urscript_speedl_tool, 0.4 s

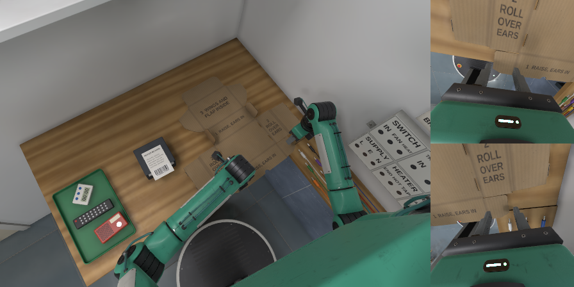R 401 931 389, -6 100 -3, 81 7 59, 50. L 145 930 201, 6 100 4, 80 -7 59, 50. Camera 1839, 8 93 35, 100 -8 0

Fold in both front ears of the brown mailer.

speedl(in_tool([0.001, -0.008, 0.111, 0.00, 0.00, 0.00]), a=5) # right
rq_move(139) # right
speedl(in_tool([-0.002, -0.003, 0.110, 0.00, 0.00, 0.00]), a=5) # left
rq_move(139) # left
